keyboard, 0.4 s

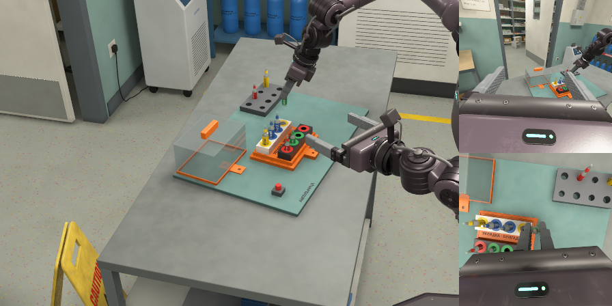R 115 949 1592, -41 91 12, 28 0 96, 14. L 171 712 1045, -63 7 78, 78 3 63, 110. Base. Camera 1087, -3 59 81, 100 5 0

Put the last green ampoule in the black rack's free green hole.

R> d27 f2 s81 q7 x2
